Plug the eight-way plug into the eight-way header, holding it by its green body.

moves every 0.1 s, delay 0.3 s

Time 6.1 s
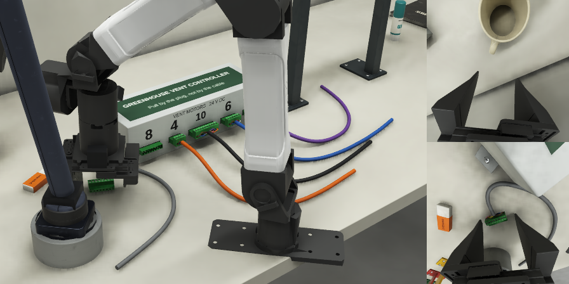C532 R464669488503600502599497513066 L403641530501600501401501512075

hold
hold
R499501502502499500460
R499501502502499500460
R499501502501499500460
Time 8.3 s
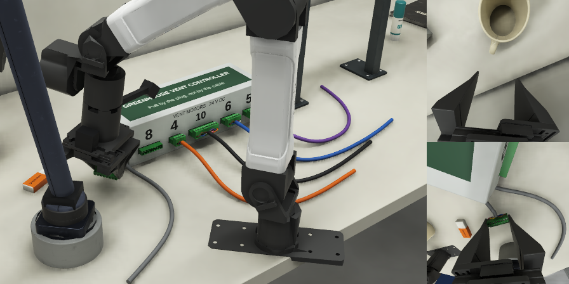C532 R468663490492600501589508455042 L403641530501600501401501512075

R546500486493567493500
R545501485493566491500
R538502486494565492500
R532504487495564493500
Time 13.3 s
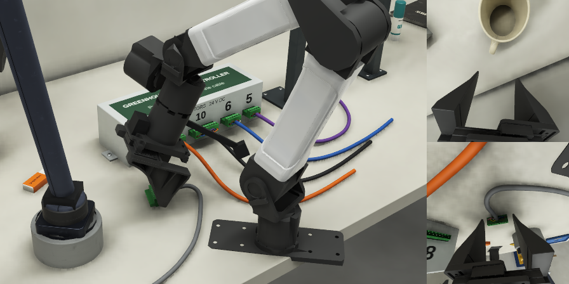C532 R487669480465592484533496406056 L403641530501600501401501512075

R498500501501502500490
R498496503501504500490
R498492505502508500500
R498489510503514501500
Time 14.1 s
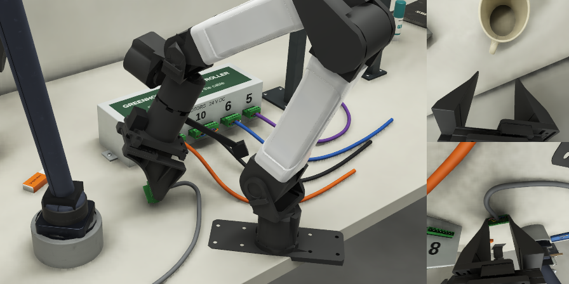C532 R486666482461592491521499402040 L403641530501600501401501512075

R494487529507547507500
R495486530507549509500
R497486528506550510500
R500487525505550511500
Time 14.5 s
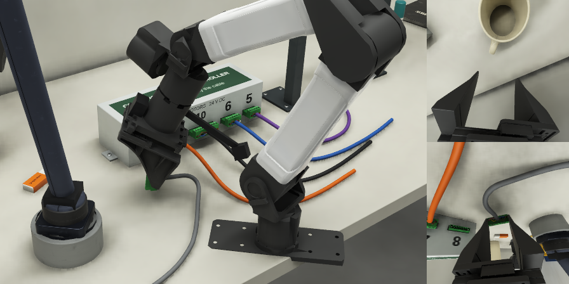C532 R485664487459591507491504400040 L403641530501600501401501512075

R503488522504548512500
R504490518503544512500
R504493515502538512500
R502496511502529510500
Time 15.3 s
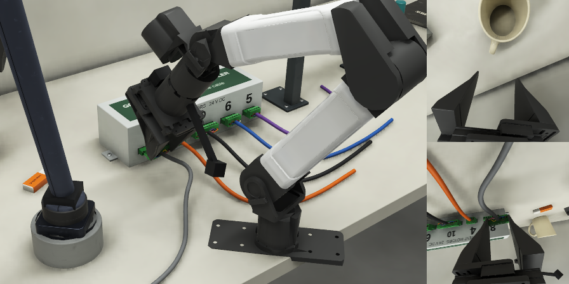C532 R487659496462582543426501433040 L403641530501600501401501512075

hold
hold
hold
R498504511501506499500
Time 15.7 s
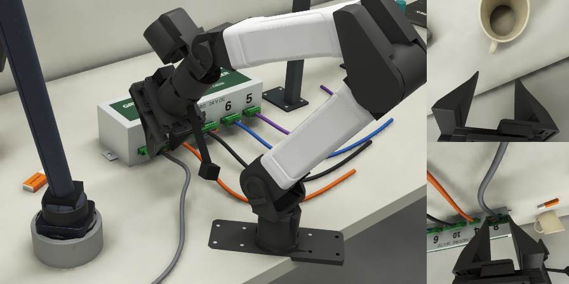C532 R487659496463581545423500436040 L403641530501600501401501512075

R497509518501510497500
R496512523500512496500
R493509525501512497500
R492505522
R492501517503507501500
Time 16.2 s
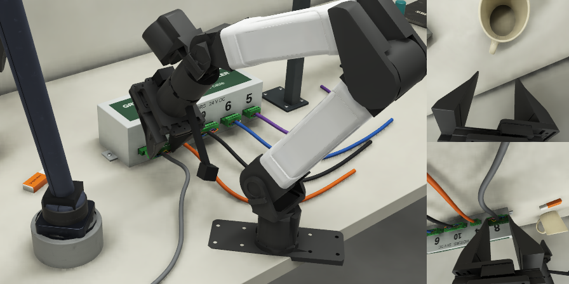C532 R488662498469584545420502440040 L403641530501600501401501512075

R494499512
hold
hold
hold
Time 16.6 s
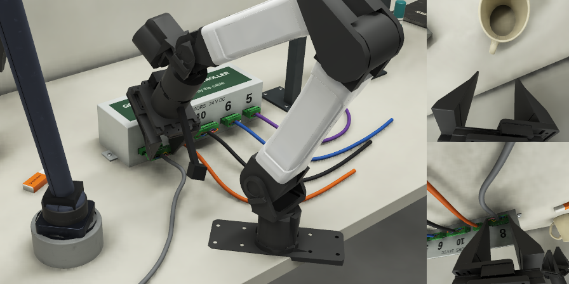C532 R486664503473584546416503446040 L403641530501600501401501512075

hold
R494495507504499501500
R490493511506498502500
R486491515508497503500
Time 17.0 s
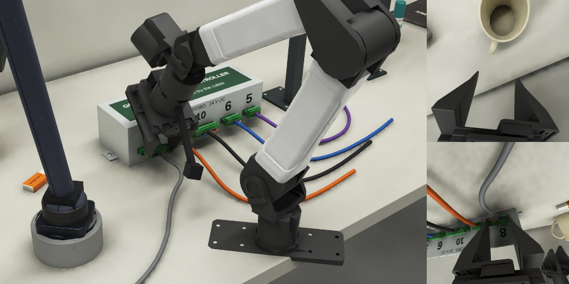C532 R486664503473584547416503446040 L403641530501600501401501512075

R484489519509498505500
R485490519
R486492518
R483493514507501508500
R480493511506500510500
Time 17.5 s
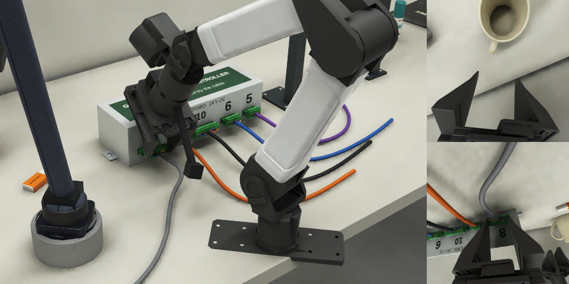C532 R485664503474584547417505444040 L403641530501600501401501512075

R477491511505497512500
R475489513506493513500
R473486516508490514500
R472483519510489515500
R472482520511490514500
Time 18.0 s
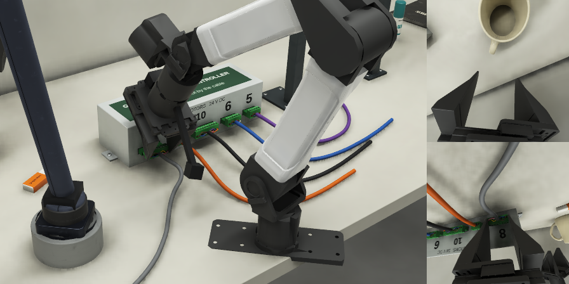C532 R485665503473584547417504444040 L403641530501600501401501512075

R472481521512493514500
hold
hold
R456463538521495522500
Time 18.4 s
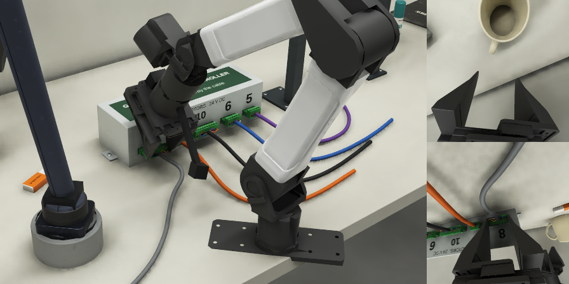C532 R485665504468583545421503438040 L403641530501600501401501512075

R439442553530494532500
R424421569538498541500
R412398581545502550500
R406383588550502554500
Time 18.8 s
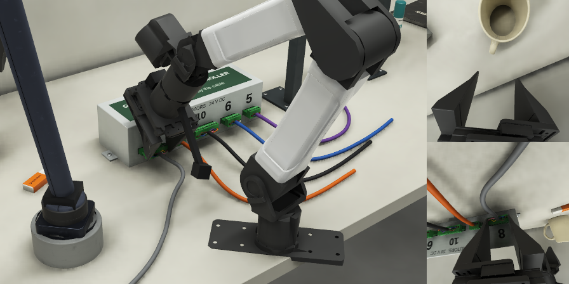C532 R484665504466583545423503437040 L403641530501600501401501512075

R405369594555501557500
R500500500500500500500
hold
hold
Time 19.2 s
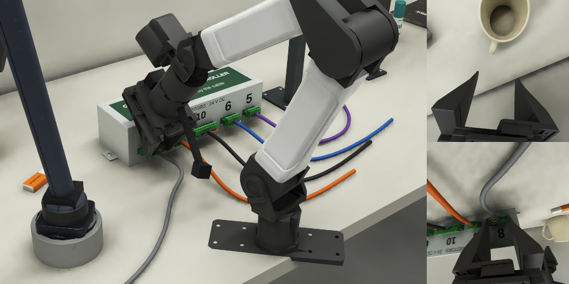C532 R483664505464581546423503436040 L403641530501600501401501512075

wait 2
R469477524510506516500
R448453545520510528500
R435433560528512537500
R425411573536513546500
R419398579541511551500
R417390582544509553500
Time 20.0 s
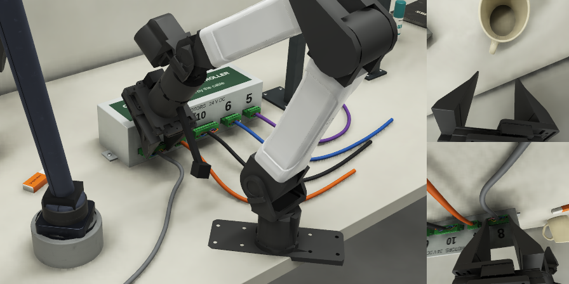C532 R483664505467582546422504437040 L403641530501600501401501512075

R417390582545507552500
hold
R500500500500500500500
hold
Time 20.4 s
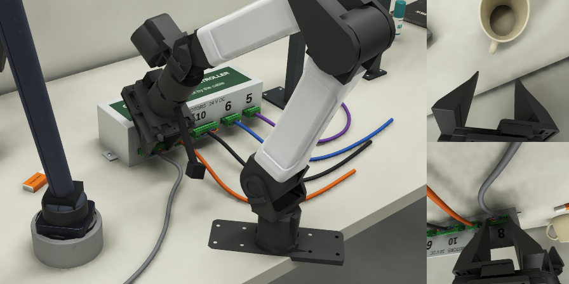C532 R482664506468581548419502441040 L403641530501600501401501512075

hold
hold
L500500500
R499500497498502501500
R507505491495502497500
R512507487493502495500
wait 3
R502501495497502500500
R495497501500503504516
R494496503501503504500
R494496503
hold
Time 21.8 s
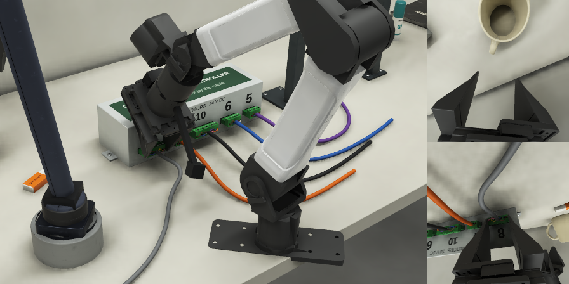C532 R484665505470583547420505440040 L403641530501600501401501512075

R496496503501501503500
R497491502
R498483501
R501470496
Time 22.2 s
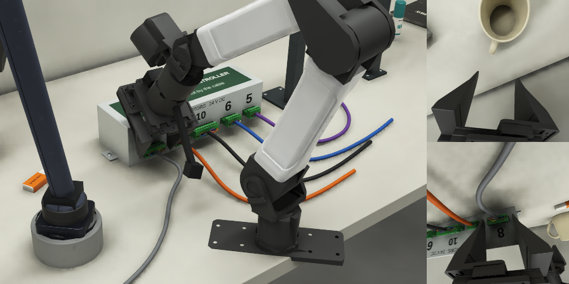C532 R483664505469582547419503441056 L403641530501600501401501512075

R508462490
R515458483
R521460477
R523469475
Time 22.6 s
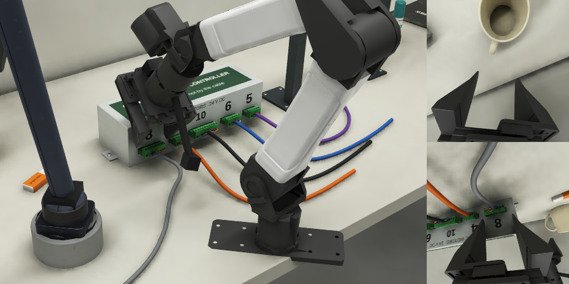C532 R482656506465579550419502441056 L403641530501600501401501512075

R523479477
R520491482
hold
hold
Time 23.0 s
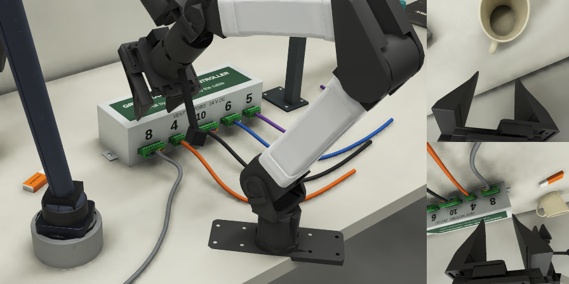C532 R485643501464578550420501440056 L403641530501600501401501512075

hold
hold
hold
hold
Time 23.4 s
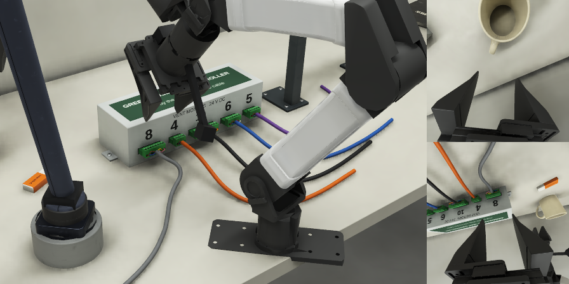C532 R488643499466581548420502441056 L403641530501600501401501512075

R502499499
hold
hold
hold
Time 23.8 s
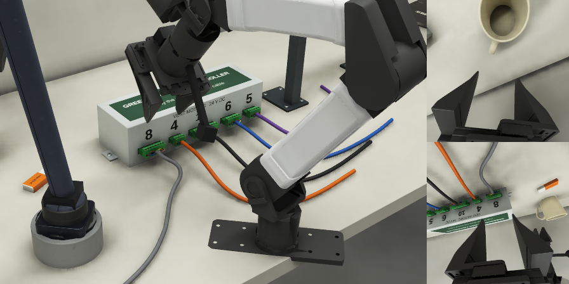C532 R488643499467581548420502441056 L403641530501600501401501512075

hold
hold
hold
hold
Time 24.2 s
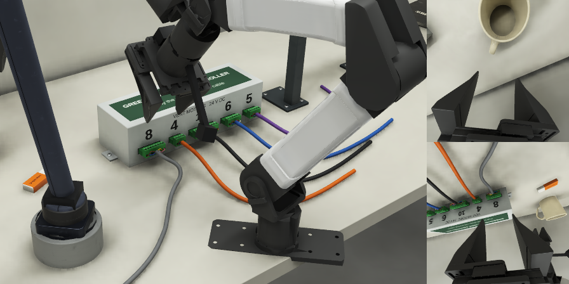C532 R488643499467581548419502441056 L403641530501600501401501512075

done
